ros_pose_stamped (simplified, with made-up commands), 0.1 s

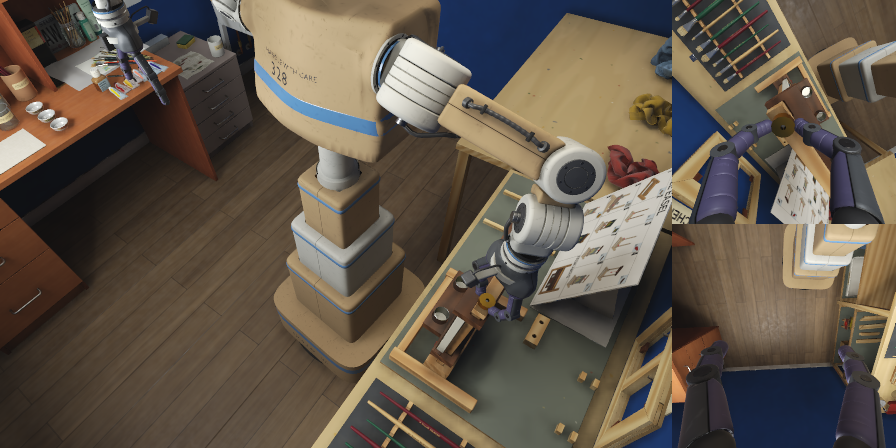R 338 -231 542, 0 0 -100, 0 100 0, 126, tips 0 -74 146, 0 74 147. L 226 578 400, 2 -12 -99, -42 -90 11, 21, tips 0 18 146, 0 -20 146. Base. Camera 643 673 1100, -41 -46 -79, -68 73 -6
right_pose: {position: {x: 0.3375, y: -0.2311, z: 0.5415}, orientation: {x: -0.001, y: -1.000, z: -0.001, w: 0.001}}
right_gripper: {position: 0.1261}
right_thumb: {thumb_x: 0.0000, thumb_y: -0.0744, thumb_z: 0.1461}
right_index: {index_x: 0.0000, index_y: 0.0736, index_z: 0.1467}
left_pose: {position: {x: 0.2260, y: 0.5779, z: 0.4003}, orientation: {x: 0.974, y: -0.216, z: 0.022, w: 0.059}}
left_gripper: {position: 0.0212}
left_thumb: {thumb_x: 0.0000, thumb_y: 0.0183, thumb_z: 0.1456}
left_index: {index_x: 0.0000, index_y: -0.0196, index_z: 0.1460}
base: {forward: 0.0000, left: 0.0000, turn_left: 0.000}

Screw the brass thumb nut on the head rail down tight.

right_pose: {position: {x: 0.3377, y: -0.2311, z: 0.5415}, orientation: {x: 0.000, y: -1.000, z: -0.001, w: 0.001}}
left_pose: {position: {x: 0.2265, y: 0.5785, z: 0.3997}, orientation: {x: 0.983, y: -0.173, z: 0.018, w: 0.059}}
left_gripper: {position: 0.0249}
left_thumb: {thumb_x: 0.0000, thumb_y: 0.0213, thumb_z: 0.1456}
left_index: {index_x: 0.0000, index_y: -0.0226, index_z: 0.1460}
